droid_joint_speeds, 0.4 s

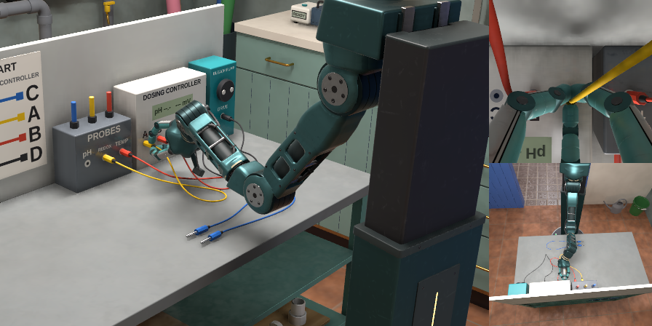R joints -7 28 90 -32 -80 -51, 704 25 69, 85 17 -49, 7 90 43, 5, tips 0 -6 152, 5 3 152, -17 10 152. Torso joints 619. Base. Camera -918 1075 849, 71 -59 -39, -62 -78 4

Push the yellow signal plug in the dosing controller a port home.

[0.01, -0.06, 0.15, 0.01, -0.07, -0.05, 0.92, 0.000, -0.056, 0.017, 0.060, 0.034, 0.028, -0.034, 0.019, 0.024, 0.000, 0.000, 0.000, 0.000]
